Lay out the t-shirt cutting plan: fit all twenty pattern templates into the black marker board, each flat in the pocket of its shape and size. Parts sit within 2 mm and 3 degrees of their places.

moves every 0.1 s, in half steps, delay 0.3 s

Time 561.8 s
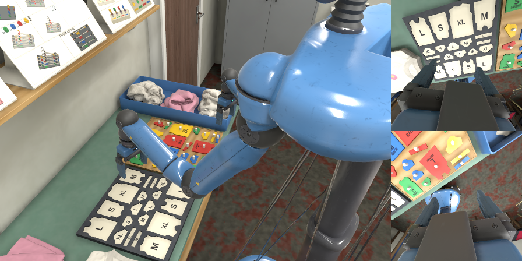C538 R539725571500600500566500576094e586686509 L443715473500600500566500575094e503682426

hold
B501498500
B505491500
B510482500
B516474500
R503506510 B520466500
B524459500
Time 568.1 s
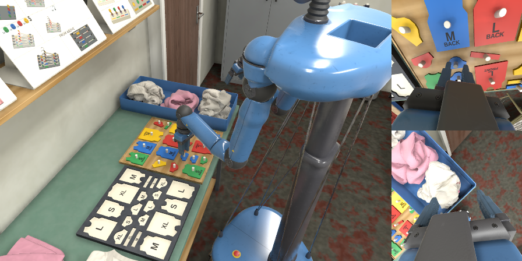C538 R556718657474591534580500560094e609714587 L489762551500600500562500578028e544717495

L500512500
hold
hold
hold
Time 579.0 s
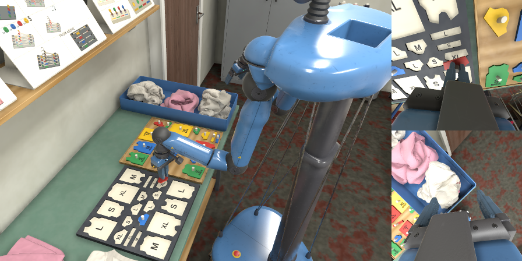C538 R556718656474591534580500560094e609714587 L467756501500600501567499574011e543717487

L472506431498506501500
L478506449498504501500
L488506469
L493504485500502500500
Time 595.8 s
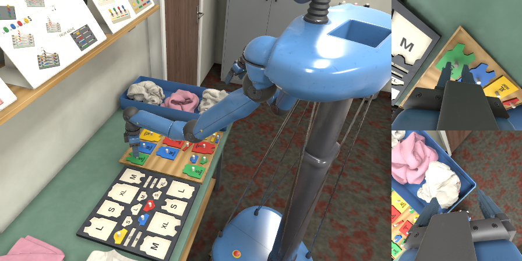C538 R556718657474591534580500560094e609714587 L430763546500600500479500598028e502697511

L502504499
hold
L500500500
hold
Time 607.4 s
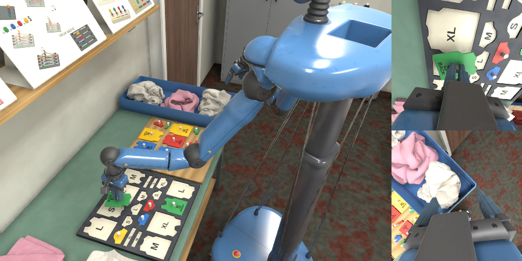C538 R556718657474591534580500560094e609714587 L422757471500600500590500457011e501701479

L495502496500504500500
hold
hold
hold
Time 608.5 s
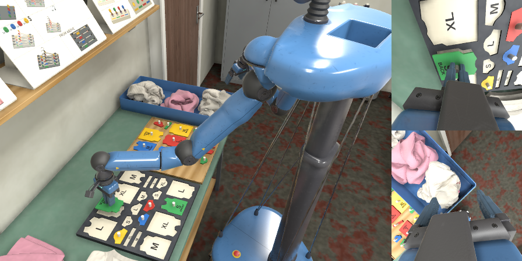C538 R556718657474591534580500560094e609714587 L416759467500600500579500439011e495696477

L500518500
L500512500
L500508500
L500506500500502500517
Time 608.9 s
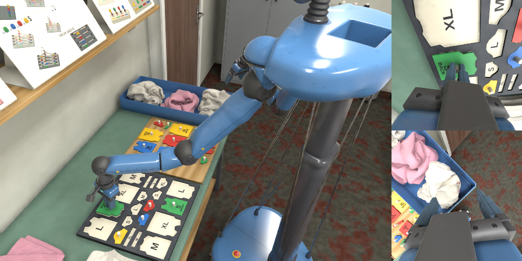C538 R556718656474591534580500560094e609714587 L416764467500600500579500439011e495696477

hold
L500500500
hold
hold
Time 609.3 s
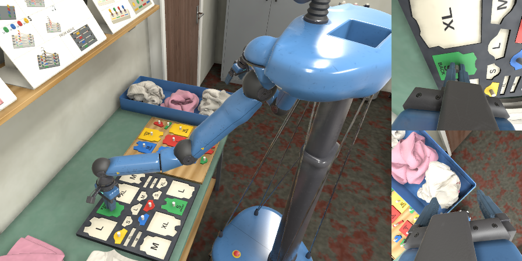C538 R556718657474591534580500560094e609714587 L416766467500600500579500438011e494695477

hold
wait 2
L500492500
L500486500
L500480500
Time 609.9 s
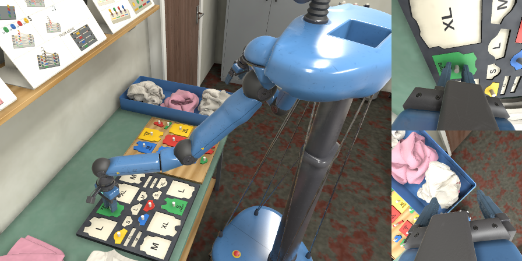C538 R556718657474591534580500560094e609714587 L416766467500600500579500438028e494695477

L501474502
L504474512
L508478527
L512484549
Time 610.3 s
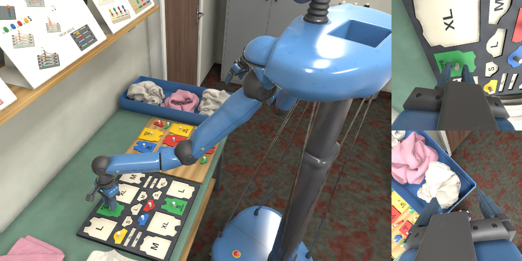C538 R556718657474591534580500560094e609714587 L416763467500600500579500438028e495696477

L516490573
L521496600
L525498617
L527498623
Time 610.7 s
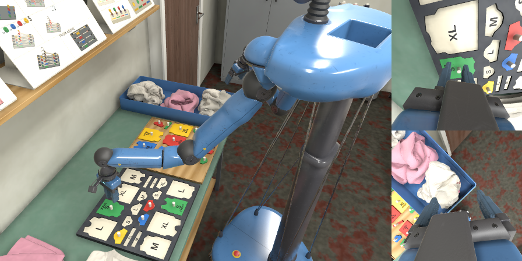C538 R556718656474591534580500560094e609714587 L418758475500600500579500438028e497698480

L528500622
L528500622
L526500622
L526500622
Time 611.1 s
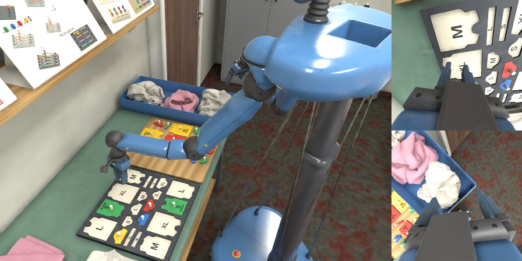C538 R556718657474591534580500560094e609714587 L423758501500600500579500438028e502702490

L527500623
L527500623
L527500620
L526502616
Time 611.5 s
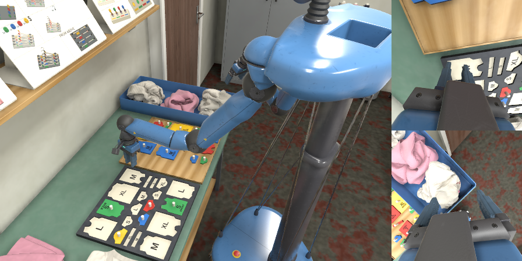C538 R556718656474591534580500560094e609714587 L429758528500600500579500438028e504702501

L523504606
L519504584
L514504560
L508506537
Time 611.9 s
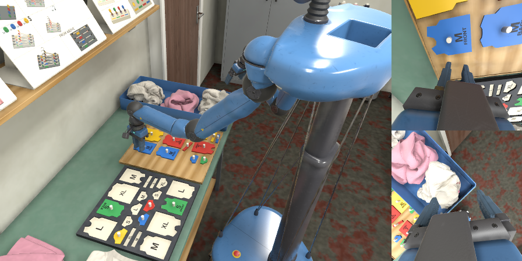C538 R556718657474591534580500560094e609714587 L435759555500600500579500438028e504698513

L505506519
L502502509
hold
hold
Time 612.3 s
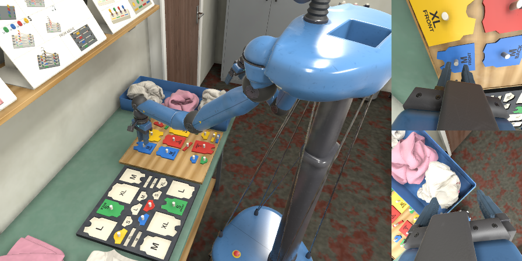C538 R556718657474591534580500560094e609714587 L437760567500600500579500438028e502693521

hold
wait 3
L500510497
L499522496
L499524496
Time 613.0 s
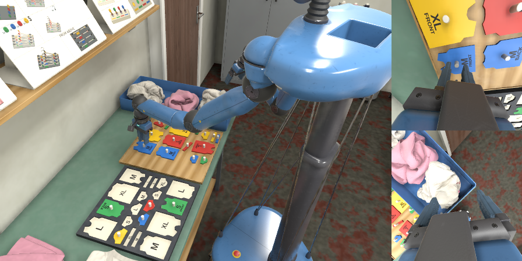C538 R556718657474591534580500560094e609714587 L437760568500600500579500438028e502692522

L499522498500500500472
L500518500
L500510500
L500504500
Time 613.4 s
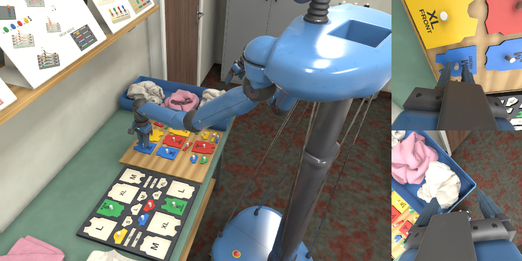C538 R556718657474591534580500560094e609714587 L437765567500600500579500438028e501692522

hold
hold
hold
hold
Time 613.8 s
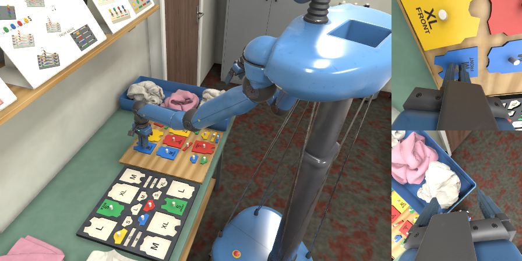C538 R556718657474591534580500560094e609714587 L437767567500600500579500438012e501691522

hold
L500488500
L500478500
L500468500
L502462499
L502466496500492500500
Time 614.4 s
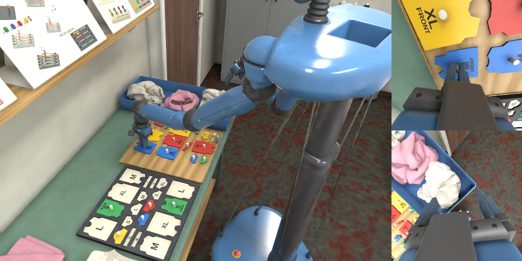C538 R556718657474591534580500560094e609714587 L437766567500600500579500438011e501691522

L500476490500482500500
L498486481500468500500
L496490472500454500500
L496494462500438500500
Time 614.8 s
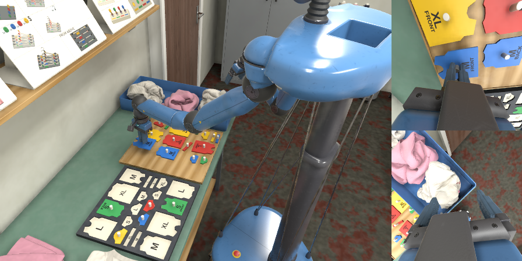C538 R556718657474591534580500560094e609714587 L437759567500600500580500440011e502693521

L496498455500426500500
L495498454500422500500
L495500454500422500500
L496500455500422500500
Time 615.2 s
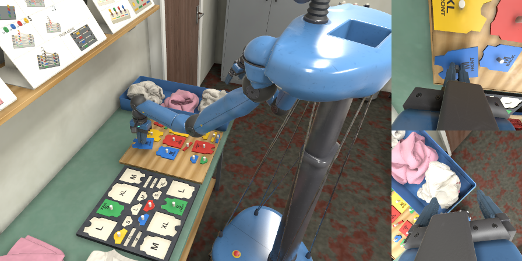C538 R556718657474591534580500560094e609714587 L437757561500600500596500471011e504696517

L496500452499422498500
L495498454500422500500
L496500455500422500500
L496500455500422500500
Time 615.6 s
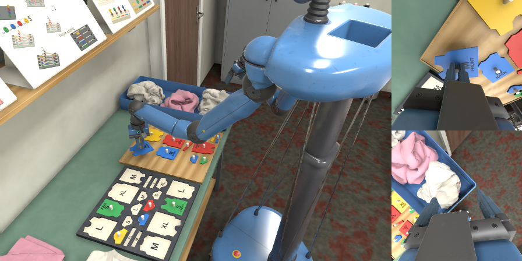C538 R556718657474591534580500560094e609714587 L435757550500600501595500531011e506700512

L495498454500422500500
L496498452500422500500
L497500454499422498500
L495500454499420498500
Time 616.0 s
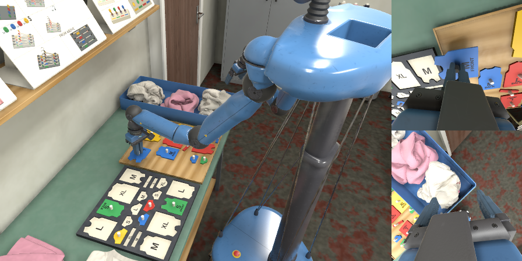C538 R556718657474591534580500560094e609714587 L434757540500600500561500580011e507702507

L495498454498422501500
L496500455498422501500
L496502455500422500500
L496502455500426500500
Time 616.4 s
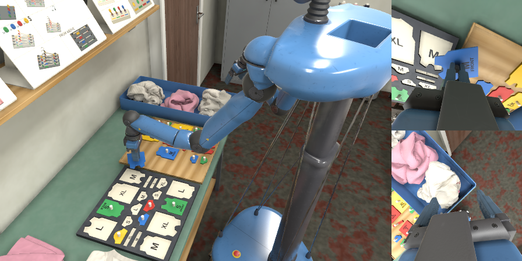C538 R556718657474591534580500560094e609714587 L433757530500600500504500600011e508704502

L497504460500432500500
L497506470500446500500
L497506477500460500500
L499504486500474500500
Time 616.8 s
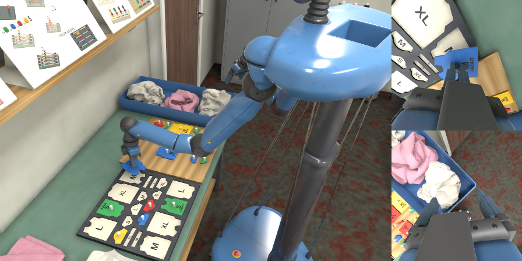C538 R556718657474591534580500560094e609714587 L432757520500600500447500585011e509705498

L500504493498488501500
L500502497498496501500
L500500500
hold
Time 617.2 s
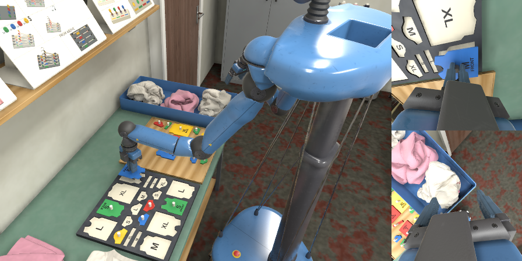C538 R556718656474591534580500560094e609714587 L432759514500600500423500563011e509706496

hold
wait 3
L500510500
L497520500
L497522500
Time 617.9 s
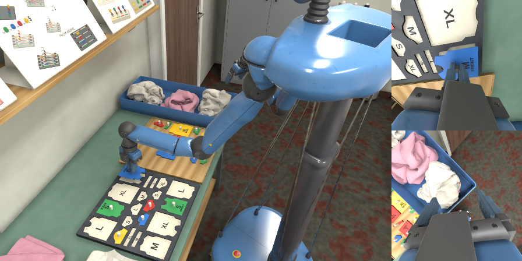C538 R556718657474591534580500560094e609714587 L432759514500600499422500562011e509706496

L500522500
L500518500
L500512500
L500508500
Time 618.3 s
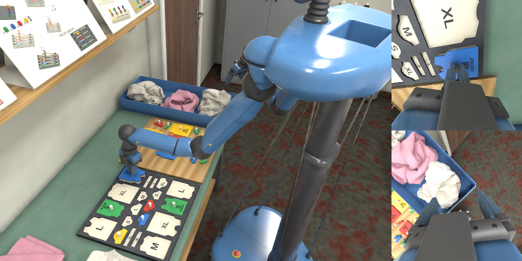C538 R556718657474591534580500560094e609714587 L431763514500600499422500562011e509706496

L502506499500500500517
hold
L500500500
hold
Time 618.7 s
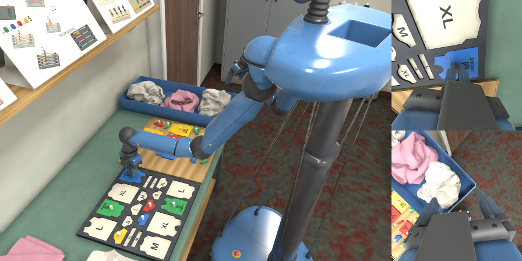C538 R556718657474591534580500560094e609714587 L431766514500600499422500562011e509706496

hold
L500500500
hold
hold
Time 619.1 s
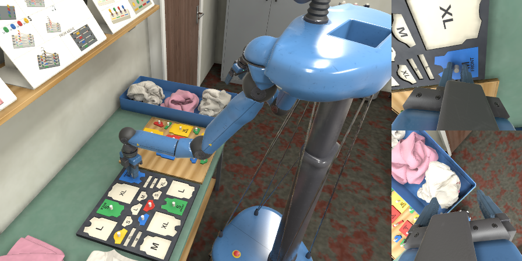C538 R556718657474591534580500560094e609714587 L431766514500600499422500562028e509706496

L500492500
L500486500
L500478500
L503474500
L506476508
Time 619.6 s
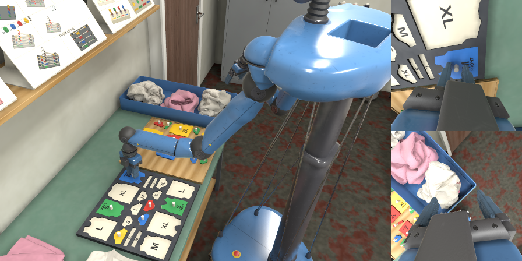C538 R556718657474591534580500560094e609714587 L431765514500600499422500562028e509706496

L515480519
L525484539
L538488556
L550494575
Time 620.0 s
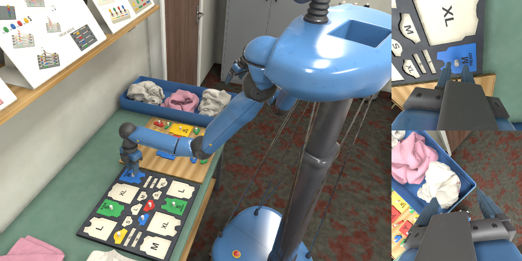C538 R556718656474591534580500560094e609714587 L432760515500600499422500562028e509706496

L558496589
L562500594
L562500594
L564500592
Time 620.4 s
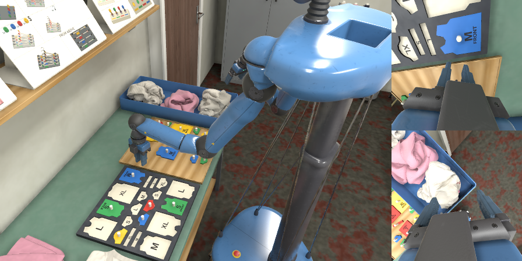C538 R556718656474591534580500560094e609714587 L441758530500600499422500562028e514708500

L564500592
L562500594
L561500592
L558504589
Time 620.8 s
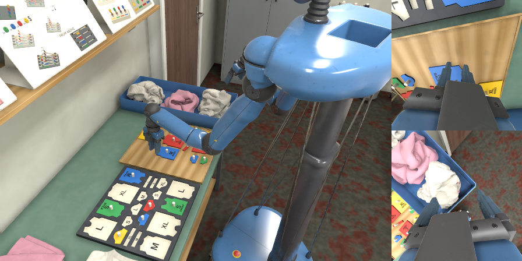C538 R556718657474591534580500560094e609714587 L455758551500600499422500562028e521709506

L552506581503500500500
L542504564
L533506546
L519506528
